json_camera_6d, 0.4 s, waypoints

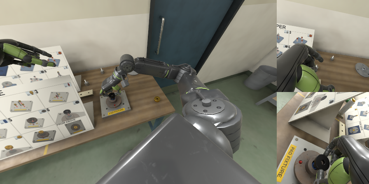R -154 23 540, -1 65 76, -99 12 -12, 20, tips 17 22 107, 17 70 108, 7 44 64, -10 42 57, -22 41 52. L -325 -119 335, 57 8 82, 63 60 -49, 40, tips 15 -9 124, 15 -85 125, 6 -43 74, -10 -40 66, -22 -39 59. Base. Head -39 51. Camera 1421, 0 -63 -78
{"right": {"position": [-0.154, 0.023, 0.540], "rotation": [0.167, 0.748, -0.642, -0.986, 0.119, -0.118], "gripper": 0.020, "thumb": [0.017, 0.022, 0.107], "index": [0.017, 0.070, 0.108], "middle": [0.007, 0.044, 0.064], "ring": [-0.010, 0.042, 0.057], "little": [-0.022, 0.041, 0.052]}, "left": {"position": [-0.325, -0.119, 0.335], "rotation": [0.531, -0.795, -0.292, 0.631, 0.601, -0.490], "gripper": 0.040, "thumb": [0.015, -0.009, 0.124], "index": [0.015, -0.085, 0.125], "middle": [0.006, -0.043, 0.074], "ring": [-0.010, -0.040, 0.066], "little": [-0.022, -0.039, 0.059]}, "base": [0.000, 0.000, 0.000], "head": [-0.676, 0.887]}

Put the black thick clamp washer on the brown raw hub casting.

{"right": {"position": [-0.154, 0.030, 0.549], "rotation": [0.166, 0.752, -0.638, -0.986, 0.118, -0.117], "gripper": 0.005, "thumb": [0.017, 0.025, 0.106], "index": [0.018, 0.066, 0.106], "middle": [0.007, 0.044, 0.065], "ring": [-0.010, 0.042, 0.058], "little": [-0.021, 0.041, 0.052]}, "left": {"position": [-0.325, -0.120, 0.334], "rotation": [0.532, -0.795, -0.291, 0.631, 0.601, -0.490], "gripper": 0.040, "thumb": [0.015, -0.010, 0.124], "index": [0.015, -0.085, 0.125], "middle": [0.006, -0.044, 0.073], "ring": [-0.010, -0.040, 0.066], "little": [-0.021, -0.040, 0.059]}, "base": [0.000, 0.000, 0.000], "head": [-0.674, 0.886]}
